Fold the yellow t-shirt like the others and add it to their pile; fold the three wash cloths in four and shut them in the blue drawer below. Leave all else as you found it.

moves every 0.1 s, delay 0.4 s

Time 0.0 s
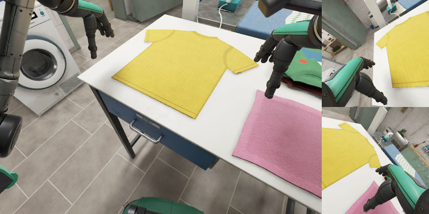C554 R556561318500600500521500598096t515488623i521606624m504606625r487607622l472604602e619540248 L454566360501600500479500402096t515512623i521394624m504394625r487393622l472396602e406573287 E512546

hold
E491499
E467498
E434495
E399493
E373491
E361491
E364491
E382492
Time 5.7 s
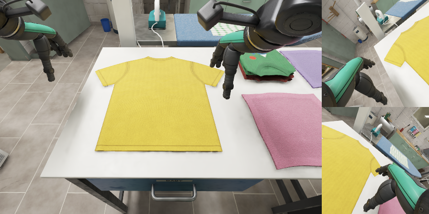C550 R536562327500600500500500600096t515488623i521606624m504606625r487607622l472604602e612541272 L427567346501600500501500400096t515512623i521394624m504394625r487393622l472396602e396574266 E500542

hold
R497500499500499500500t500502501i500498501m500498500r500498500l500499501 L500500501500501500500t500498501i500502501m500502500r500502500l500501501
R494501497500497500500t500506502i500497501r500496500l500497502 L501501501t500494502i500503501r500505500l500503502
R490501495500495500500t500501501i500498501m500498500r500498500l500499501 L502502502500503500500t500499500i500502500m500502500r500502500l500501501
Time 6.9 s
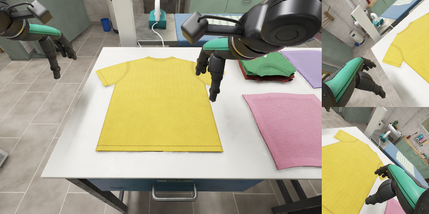C550 R524564322500600500481500598084t515499625i521597626m504600625r488599622l472598606e608543277 L429569349500600500489500401084t515501626i521404626m504400625r488402622l472402606e397574266 E500542

R463507485499481501500t500504500i500497500m500496500r500496500l500497501 L506508510500513500500t500490501i500504500r500504500l500503501
R463507485499481500500i500500499m500495500r500497500 L507508510501513499500t500498500i500501500m500502500r500502500
R463506486500481500500t499495499i500501499m500495500r500495500l500497502 L507508510501513499500t500497500i500504500m500505500r500505500l500503501
R464507486500481501500i500498499 L507508511500514500500t500498500
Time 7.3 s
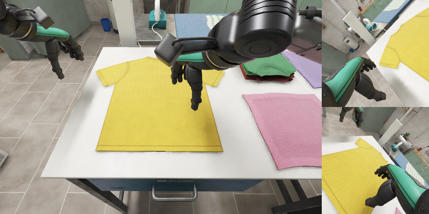C550 R512566317500600500461500592078t515502625i521594626m504596625r488594622l472594607e603545282 L431572352500600499475500403081t515502624i521407626m504405625r488406622l472406607e398574267 E500542

R466507487500482501500t500503500i500496500m500495500r500495500l500495501 L507508511500514500500i500502500m500501500r500505500l500504501
R469508488500482500500i500495500r500497500 L508509511500514500500t500483499i500508500m500504499
R471508489500483500500t500508500r500496500l500498500 L508509511501514500500t500498500i500505500m500505500r500504500l500504501
R474508490500484501500t500500499i500499500m500498500r500498500l500504499 L507508511501514500500t500499499m500505500
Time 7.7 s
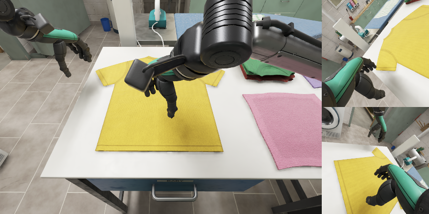C550 R497569311501600500437500578069t515505625i521590626m504589626r488589622l472592608e595546288 L434575356501600500457500410071t515497625i521411625m504410625r488410622l472409608e400574270 E500542

R477508492500485501500t500503500i500495500m500495500r500496500l499502499 L508508511500514500500t500495499i500503500r500504500l500504500
R480508493500486501500t500505500i500496500m500498500l499499499 L507508511500513500500t501482498i500509500m500503500
R481509494500486501500t501517498i500491499m500496499r500496500l500495499 L507508510500513500500t500498500i500504500m500505500r500504500l500503500
R482511494500485500500t500503500i500497500m500496500r500497500l500500499e489503503 L507508510500512500500t500501501m500501500l500503500
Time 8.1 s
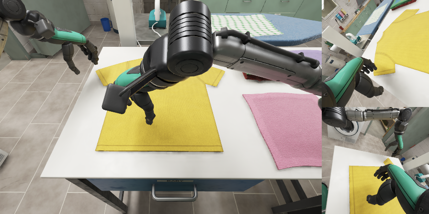C550 R484572306501600500420501560060t515511625i521585625m504585626r488585622l473583611e586549293 L437579361500600500440500420057t515488625i521417625m504415625r488415622l472413609e402573273 E500542

R482512495500484500500t500505500i500495500m500496500r500496500l500496500 L506507509501511500500i500501500m500502500
R482512495500484501500t501513498i500491499m500493499 L506506508501511500500i500501500r500504500l500504500
R483514494500485501500t500501500i500496500m500496500r500496500l500495500 L505506508500510500500t500493499i500505500m500503500r500505500l500505500
R485513495500486500500t500501500i500499500m500498500r500497500l500497500 L505505507500509500500t500498500i500502500r500502500l500502500
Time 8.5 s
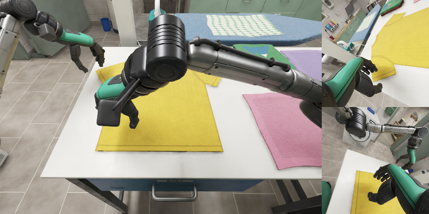C550 R474577303500600500408500539043t516521624i521578625m504580625r488580622l473582609e578552295 L440583366500600499424499435046t515482624i521422625m504419625r488420622l472418609e407570279 E500542

R486512496500486500500t499495501i500500501m500499501l500499500 L505504506500507500500t500497500i500504500m500505500r500505500l500504500
R488511497500488500500t500499500i500500501m499500500r500496500l500497500 L503503505500506500500i500503500m500505500
R490509497500490501500t500508499i500496500m500498500r500495500l500495500 L503503504500505500500t500496500i500505500m500505500r500505500l500505500
R493506498500493501500t500502500i500497500m500495500l500497500 L502502502500504500500m500505500r500503500
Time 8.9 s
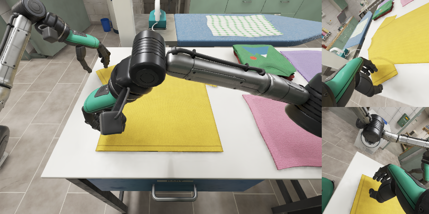C550 R468582301500600500402500520033t516525624i521572625m504575625r488576622l473578609e574554296 L443585369500600499416499445041t515479624i521425626m504421625r488424622l472423609e410568282 E500542

R495504498500496500500t500508498i500493498m500497499l500497500 L501501501t500496499m500501499
R498502499500498500500t500497501i500499500m500499500 Lt500490498i500506499m500503499
Rm500499500 Lt499500500i501500500m500502500
Lt500499500i500501500m500501501
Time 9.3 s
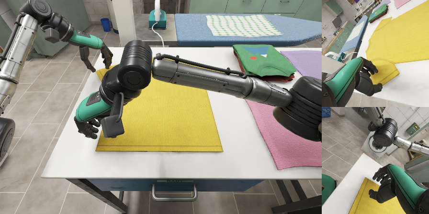C550 R463586300500600500400500504030t515527624i521570626m504573625r488571622l472574609e570556296 L444587371500600499412499453034t515477625i521430626m504427625r488429622l472427609e413566285 E500542

Ri500501500 L501500500t500505501i500497500m500501501
hold
hold
R500501500 L500501500
